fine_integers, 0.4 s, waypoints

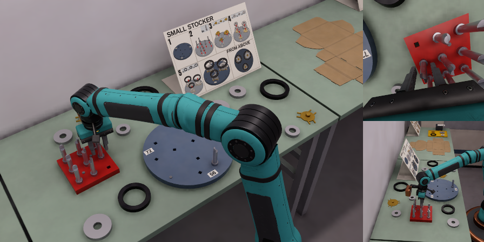R 557 500 869, 0 0 -100, -26 97 0, 36. Camera -428 429 1899, 70 -16 -69, -24 -97 -2
55747,49969,86851,-4087,31142,38,3632

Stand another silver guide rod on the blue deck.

55722,49660,90667,-4085,31141,37,0
